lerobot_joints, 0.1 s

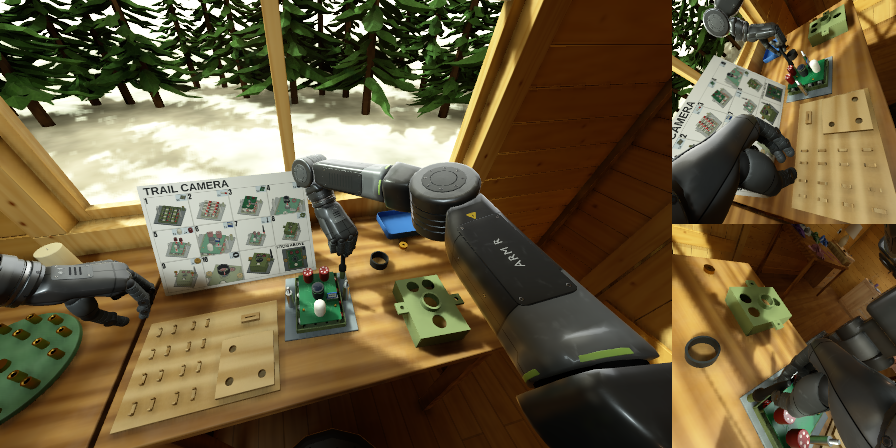R joints 96 8 -108 49 113 -116 -166, 504 -131 115, -1 0 -100, -90 -44 1, 1, tips 15 35 125, 16 59 126, 6 44 74, -10 40 66, -21 39 60. L joints 93 83 -87 119 108 -60 -27, 379 290 172, 0 0 -100, -51 86 0, 13, tips 15 -33 125, 24 -61 126, 7 -61 126, -10 -41 66, -22 -39 59. Torso joints 294. Base. Camera 95 -17 566, 74 -17 -65, -22 -98 1
{"right_j1.pos": 95.8, "right_j2.pos": 7.6, "right_j3.pos": -107.7, "right_j4.pos": 49.0, "right_j5.pos": 113.1, "right_j6.pos": -115.8, "right_j7.pos": -165.6, "right_grip.pos": 2, "right_thumb_x.pos": 15.0, "right_thumb_y.pos": 35.0, "right_thumb_z.pos": 125.0, "right_index_x.pos": 15.9, "right_index_y.pos": 59.4, "right_index_z.pos": 126.4, "right_middle_x.pos": 6.5, "right_middle_y.pos": 43.5, "right_middle_z.pos": 73.8, "right_ring_x.pos": -9.9, "right_ring_y.pos": 40.1, "right_ring_z.pos": 66.1, "right_little_x.pos": -21.3, "right_little_y.pos": 38.8, "right_little_z.pos": 59.6, "left_j1.pos": 93.2, "left_j2.pos": 82.9, "left_j3.pos": -86.6, "left_j4.pos": 118.8, "left_j5.pos": 108.0, "left_j6.pos": -60.3, "left_j7.pos": -27.4, "left_grip.pos": 13, "left_thumb_x.pos": 15.0, "left_thumb_y.pos": -32.9, "left_thumb_z.pos": 124.7, "left_index_x.pos": 24.2, "left_index_y.pos": -60.8, "left_index_z.pos": 125.7, "left_middle_x.pos": 6.6, "left_middle_y.pos": -60.7, "left_middle_z.pos": 125.7, "left_ring_x.pos": -10.0, "left_ring_y.pos": -40.5, "left_ring_z.pos": 66.1, "left_little_x.pos": -21.7, "left_little_y.pos": -39.4, "left_little_z.pos": 59.2, "t1.pos": 294.4, "forward.pos": 0.0, "left.pos": 0.0, "turn_left.pos": 0.0}

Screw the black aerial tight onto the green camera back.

{"right_j1.pos": 95.1, "right_j2.pos": 8.5, "right_j3.pos": -106.3, "right_j4.pos": 47.7, "right_j5.pos": 115.1, "right_j6.pos": -115.0, "right_j7.pos": -160.0, "right_grip.pos": 1, "right_thumb_x.pos": 15.0, "right_thumb_y.pos": 41.0, "right_thumb_z.pos": 123.0, "right_index_x.pos": 16.9, "right_index_y.pos": 49.4, "right_index_z.pos": 123.4, "right_middle_x.pos": 6.5, "right_middle_y.pos": 43.5, "right_middle_z.pos": 72.8, "right_ring_x.pos": -9.9, "right_ring_y.pos": 40.1, "right_ring_z.pos": 65.8, "right_little_x.pos": -21.1, "right_little_y.pos": 39.5, "right_little_z.pos": 59.3, "left_j1.pos": 93.2, "left_j2.pos": 82.8, "left_j3.pos": -86.6, "left_j4.pos": 118.7, "left_j5.pos": 108.0, "left_j6.pos": -60.3, "left_j7.pos": -27.3, "left_grip.pos": 13, "left_thumb_x.pos": 15.1, "left_thumb_y.pos": -33.0, "left_thumb_z.pos": 124.7, "left_index_x.pos": 24.1, "left_index_y.pos": -60.7, "left_index_z.pos": 125.8, "left_middle_x.pos": 6.6, "left_middle_y.pos": -60.7, "left_middle_z.pos": 125.7, "left_ring_x.pos": -10.1, "left_ring_y.pos": -40.6, "left_ring_z.pos": 65.6, "left_little_x.pos": -21.5, "left_little_y.pos": -39.4, "left_little_z.pos": 59.2, "t1.pos": 294.3, "forward.pos": 0.0, "left.pos": 0.1, "turn_left.pos": 0.0}
